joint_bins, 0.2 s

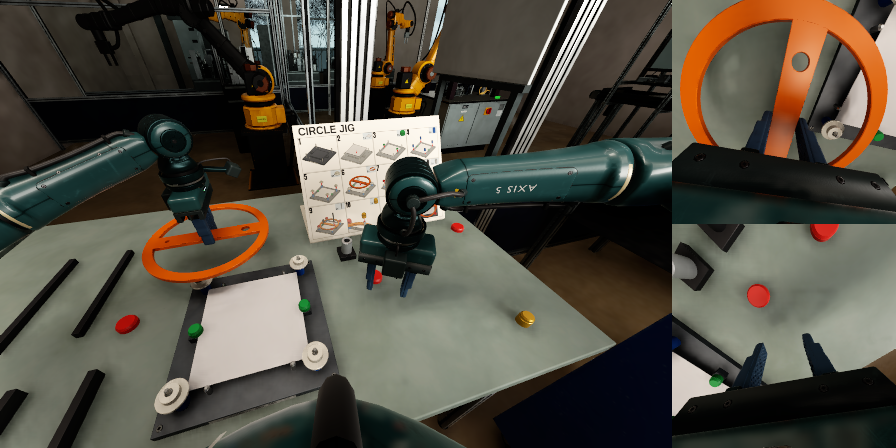R joints 107 34 -104 117 -79 80 -84, 375 -95 916, 0 0 -100, -26 -97 0, 51. L joints 85 51 -73 93 87 -103 -32, 495 281 943, 1 1 -100, -96 -28 -1, 34. Torso joints 324. Base. Head 0 38. Camera 116 0 1265, 79 0 -62, 0 -100 0

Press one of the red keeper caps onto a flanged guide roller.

127 143 120 113 126 127 98 118 124 133 131 165 135 127 164 3 128 128 128 128 128 128
